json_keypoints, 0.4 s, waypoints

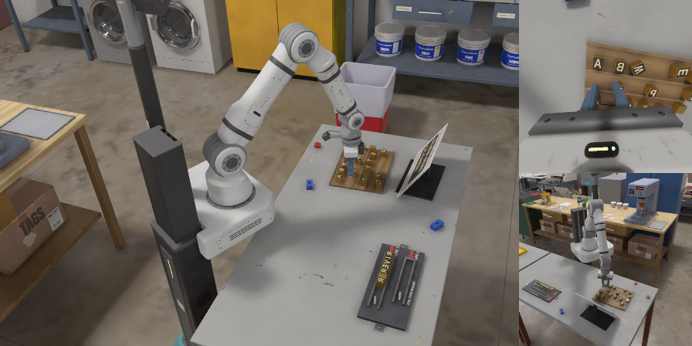R 515 -98 55, 1 0 -100, 69 72 0, 27. Base. Camera -589 -1168 1244, 44 66 -61, 79 -60 -9
{"arm": {"points": [513.8, -97.7, 175.4, 498.4, -115.1, 55.3, 531.2, -81.0, 55.5]}, "base": [0.0, 0.0, 0.000]}

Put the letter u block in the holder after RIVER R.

{"arm": {"points": [540.0, -89.1, 175.1, 523.9, -106.0, 55.0, 557.8, -73.0, 55.2]}}
